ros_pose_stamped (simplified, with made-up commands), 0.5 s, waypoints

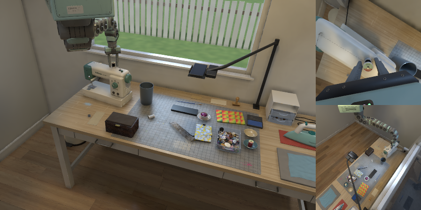R 698 -320 293, 0 0 -100, -6 -100 0, 45. Base. Camera -985 156 1060, 74 -39 -55, -44 -90 4
pose: {position: {x: 0.6978, y: -0.3200, z: 0.2933}, orientation: {x: 1.000, y: -0.031, z: 0.000, w: 0.001}}
gripper: {position: 0.0446}
base: {forward: 0.0000, left: 0.0000, turn_left: 0.000}

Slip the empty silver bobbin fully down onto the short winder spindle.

pose: {position: {x: 0.6984, y: -0.3178, z: 0.3443}, orientation: {x: 1.000, y: -0.031, z: 0.000, w: 0.001}}
gripper: {position: 0.0376}
base: {forward: -0.0001, left: 0.0001, turn_left: 0.000}
